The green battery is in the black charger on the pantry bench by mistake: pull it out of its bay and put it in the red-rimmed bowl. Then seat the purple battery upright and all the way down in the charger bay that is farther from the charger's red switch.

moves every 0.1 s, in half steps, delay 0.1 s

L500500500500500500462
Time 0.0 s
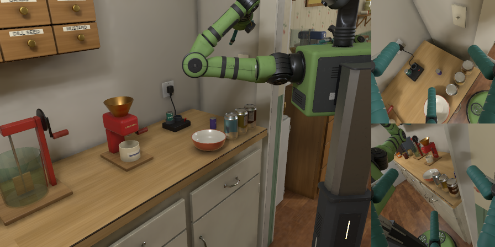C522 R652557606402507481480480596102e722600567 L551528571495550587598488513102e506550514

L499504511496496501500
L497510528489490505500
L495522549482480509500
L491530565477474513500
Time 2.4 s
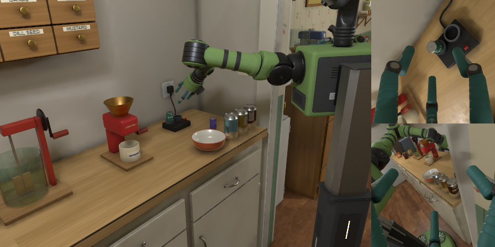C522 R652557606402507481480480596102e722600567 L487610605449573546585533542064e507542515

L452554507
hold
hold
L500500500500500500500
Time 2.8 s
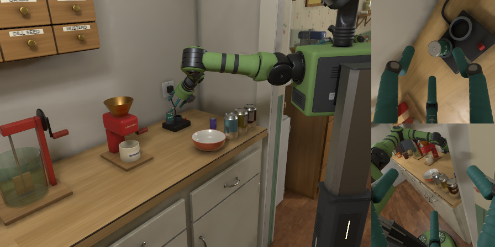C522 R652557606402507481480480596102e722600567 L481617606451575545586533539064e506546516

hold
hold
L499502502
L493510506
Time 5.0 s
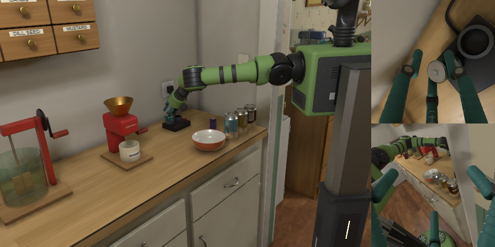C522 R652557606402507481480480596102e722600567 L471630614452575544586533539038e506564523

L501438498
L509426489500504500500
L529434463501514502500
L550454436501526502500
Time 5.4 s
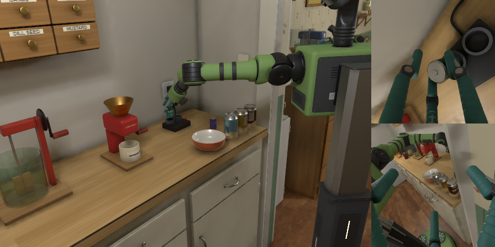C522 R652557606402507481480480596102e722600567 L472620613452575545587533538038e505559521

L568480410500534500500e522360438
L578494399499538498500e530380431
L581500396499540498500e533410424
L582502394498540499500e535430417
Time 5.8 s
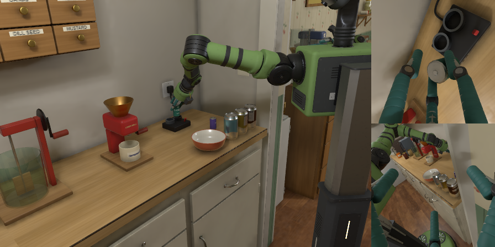C522 R652557606402507481480480596102e722600567 L485616596462574556592534517038e510533508

L580504394498540499500
L580502394498540499500
L581502396499540498500
L583502396499540498500
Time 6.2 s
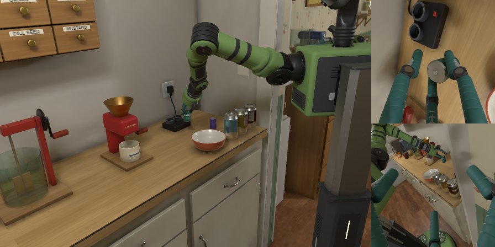C522 R652557606402507481480480596102e722600567 L499616578477575562594534495038e516525492

L583504398499540498500
L579508399498538501500
L570522410498534501500
L561540421498528501500
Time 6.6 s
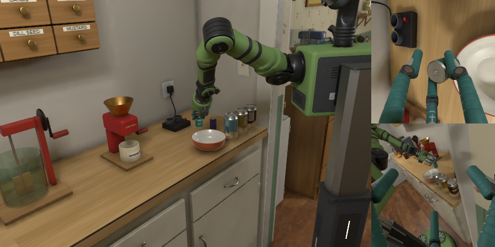C522 R652557605402507481480480596102e722600567 L511617562489575566591534477038e523523480

L546558441499520498500
L532568460499512498500
L518564476
L511552487498504501500
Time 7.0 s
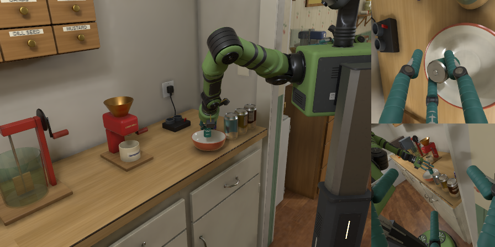C522 R652557605402507481480480596102e722600567 L519626553497575567588533467038e527529470

L506532492
hold
hold
hold
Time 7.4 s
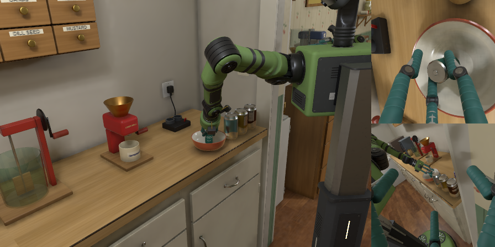C522 R652557606402507481480480596102e722600567 L520632551498575566588533465038e525536468

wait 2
L500504500
L500508500
L500512500
L500514500
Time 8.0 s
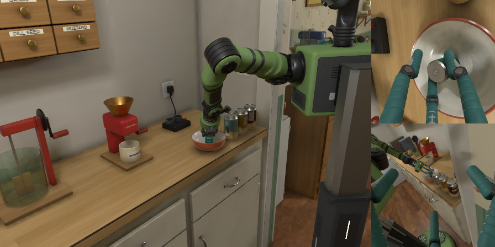C522 R652557606402507481480480596102e722600567 L519633551498575566588533465038e525537468

L499512498
L499510498
L499508498
L502508499
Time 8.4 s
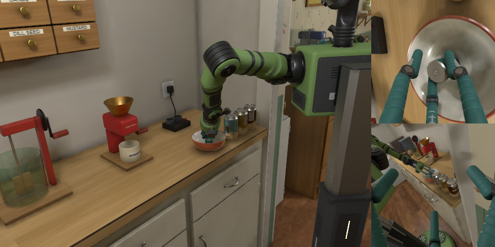C522 R652557606402507481480480596102e722600567 L519635551498575566588533465038e524539468

L500508500
L500506500
L500500500
hold
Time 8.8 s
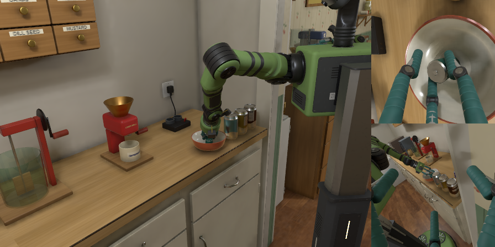C522 R652557605402507481480480596102e722600567 L520636551498575566588533465038e524540468

hold
hold
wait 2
L500500500500500500526
hold
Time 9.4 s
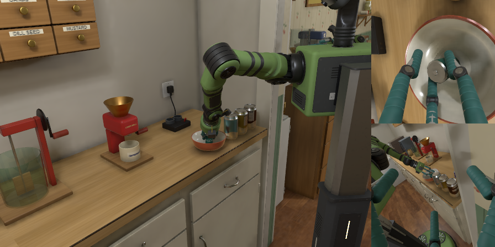C522 R652557605402507481480480596102e722600567 L520636551498575566588533465038e524540468

hold
hold
hold
L500490500
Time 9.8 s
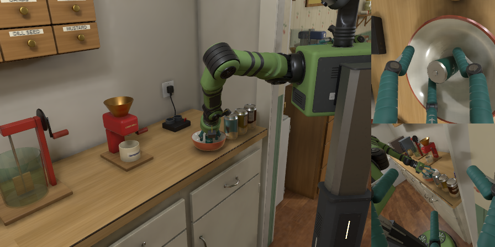C522 R652557606402507481480480596102e722600567 L520636551498575566588533465064e524540468

L500474500
L500448500
L500422500
L504408513
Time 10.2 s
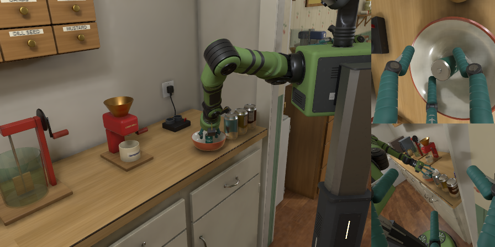C522 R652557606402507481480480596102e722600567 L519632551498575566588533465064e525536468

L508410537
L516436570498502499500
L520470600
L523496618498502499500
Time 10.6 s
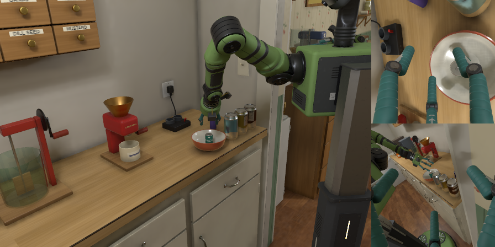C522 R652557605402507481480480596102e722600567 L521617556498576565588533465064e529521474

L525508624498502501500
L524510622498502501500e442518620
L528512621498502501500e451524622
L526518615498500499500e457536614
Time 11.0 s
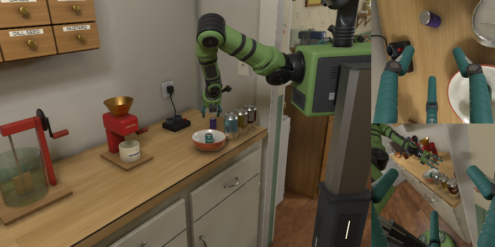C522 R652557606402507481480480596102e722600567 L525617579499577563587532462065e516521500

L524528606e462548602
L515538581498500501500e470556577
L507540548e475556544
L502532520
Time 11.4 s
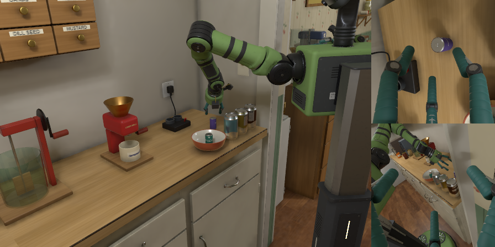C522 R652557606402507481480480596102e723600567 L529621595500579562587530462064e511527513

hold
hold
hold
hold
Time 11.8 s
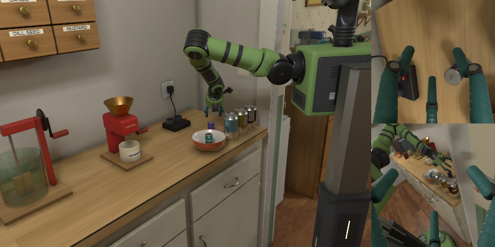C522 R652557605402507481480480596102e722600567 L529625597499579562587531461065e509533516

L499502498500502500500
L494504487499506498500
L489508470499510498500
L481514449498516501500
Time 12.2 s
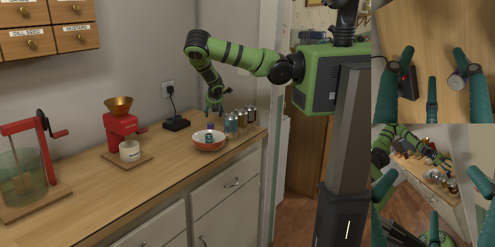C522 R652557606402507481480480596102e722600567 L529626596501579562586531460064e510532514

L478524438498522501500
L482540457498520501500
L491554490498514499500
L500556516
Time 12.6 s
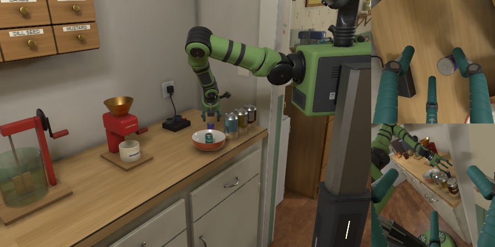C522 R652557605402507481480480596102e722600567 L526629588507579561582531451065e510531510

L503544524
L500524516500500500500
L502508508
hold
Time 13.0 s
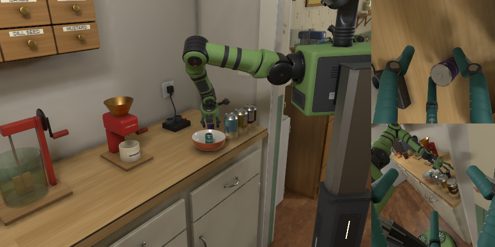C522 R652558606402507481480480596102e722600567 L526637591509580560580529448065e508538514

L502498499500500500461
L500500500
hold
hold
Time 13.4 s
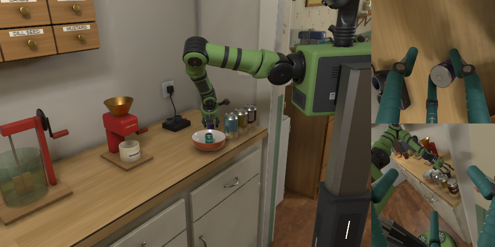C522 R652557605402507481480480596102e722600567 L526637591509579560580530448038e507539514

hold
hold
L500482500
L498462501
L493434504501498502500
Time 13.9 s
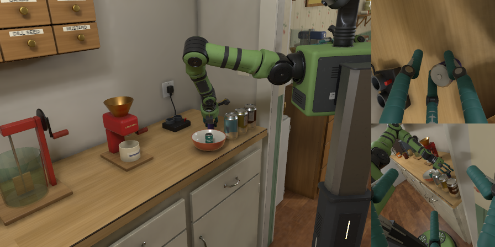C522 R652557606402507481480480596102e722600567 L526636591509579560580530448037e508536514

L481422507500494500500
L458422520500484500500
L430434532500476500500
L403458546500468500500
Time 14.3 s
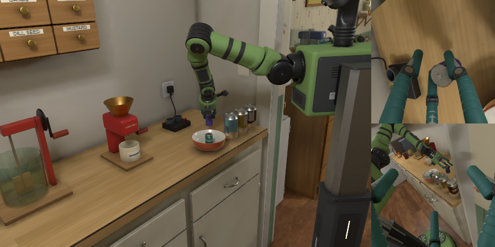C522 R652557605402507481480480596102e722600567 L523625592507579560582530451037e512526514

L386480553500462500500
L376494556500458500500
L375498556500458500500
L372498555501456502500
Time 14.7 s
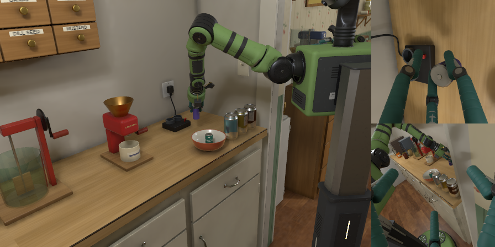C522 R652557606402507481480480596102e722600567 L505620601494580560591529470037e515521522

L374498554501456502500
L377500551501458502500
L387504549501462502500
L417514536501472502500e518532578
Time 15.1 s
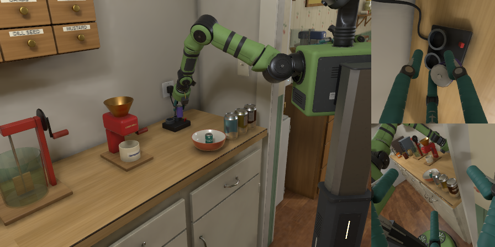C522 R652557606402507481480480596102e723600567 L481620612478580556596529496037e519524541

L448522523501482502500
L476518509
hold
hold
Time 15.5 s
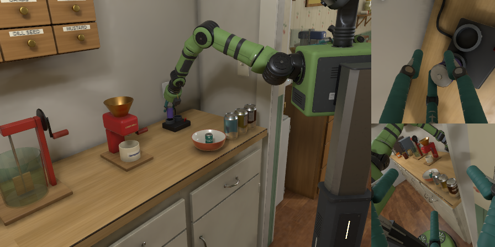C522 R652557606402507481480480596102e723600567 L472623616472579554595530506037e520528548

hold
L499500498500498500500
hold
hold
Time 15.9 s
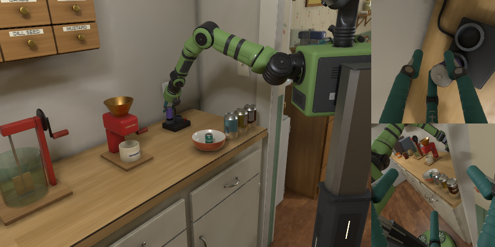C522 R652557605402507481480480596102e722600567 L471623616471579554595530506037e520528548

hold
L502500499
L502504501
L501506502
L501508502
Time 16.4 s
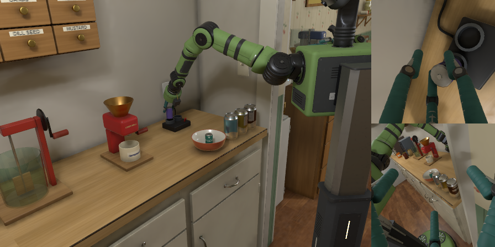C522 R652557606402507481480480596102e722600567 L471623616471579554595530507037e520528548

L501508502
L500510500
L500510500
L499512498
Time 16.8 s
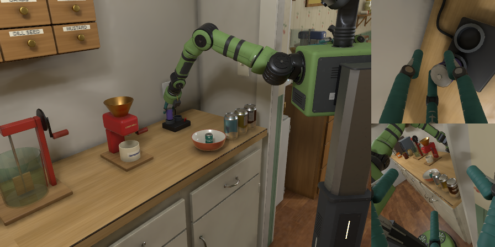C522 R652557606402507481480480596102e722600567 L471625616471579554595530507037e519529548

L502512499
L502512499
L500510500
L499510498
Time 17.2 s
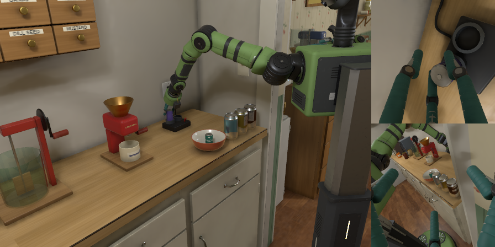C522 R652557606402507481480480596102e722600567 L471627616471579554595530507037e518531548

L500510500
L500512500
L500510500
L500508500
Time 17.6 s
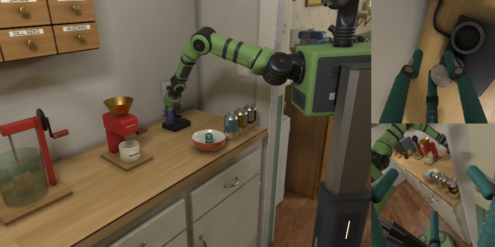C522 R652557606402507481480480596102e722600567 L471629616471579554595530507037e517534548

L502506499
L502508499
hold
L500500500
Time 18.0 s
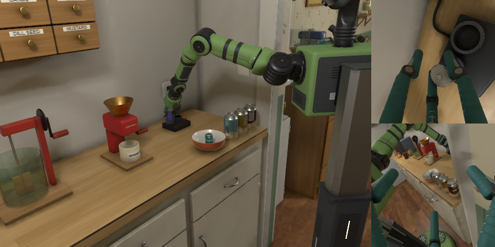C522 R652557605402507481480480596102e722600567 L471630616471579554595530507037e517534547

hold
hold
hold
hold
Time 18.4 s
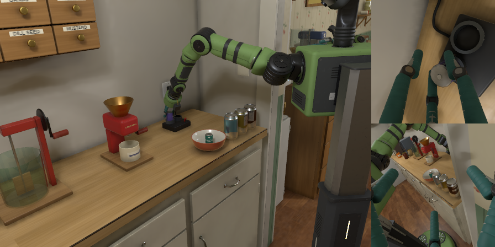C522 R652557606402507481480480596102e722600567 L471630616471579554595530507037e517534548

hold
L500500500500500500527
hold
hold
hold
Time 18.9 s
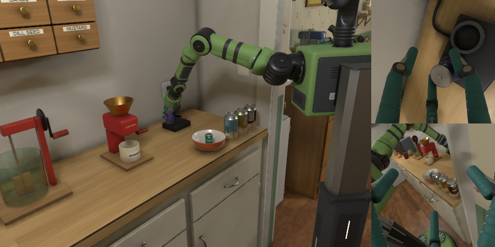C522 R652557606402507481480480596102e722600567 L471630616471579554595530507064e517534548

L502496499
L503484495
L506464490
L511438480
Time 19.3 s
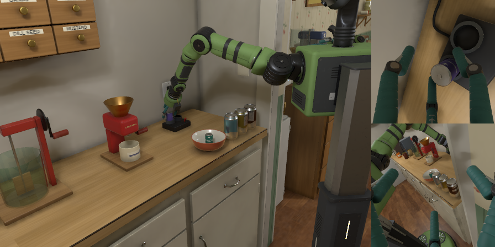C522 R652557606402507481480480596102e722600567 L472628616471579554595530507064e517533547

L516418475
L518408468
L518412468
L513430473
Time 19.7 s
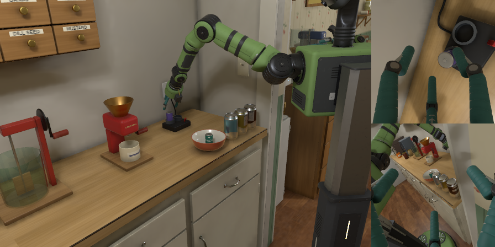C522 R652557605402507481480480596102e722600567 L474614612471579554595530507064e521521543

L509452481
L504476491
hold
hold
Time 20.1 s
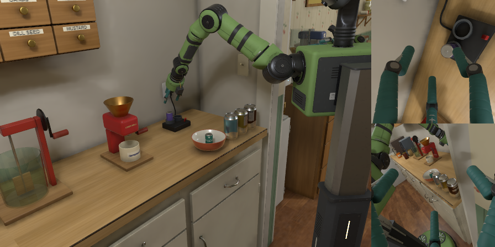C522 R652557605402507481480480596102e722600567 L476606608471579554595530507064e526513541

hold
hold
hold
hold
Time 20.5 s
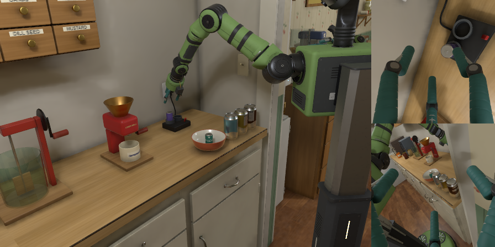C522 R652557606402507481480480596102e722600567 L476606608471579554595530507064e526512541

hold
hold
hold
hold
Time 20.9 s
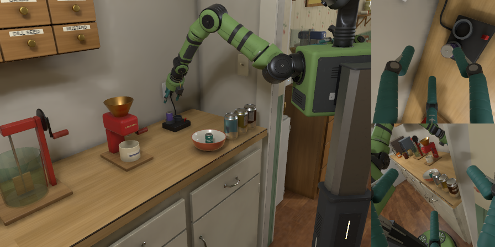C522 R652557606402507481480480596102e722600567 L476606608471579554595530507064e526512541

done
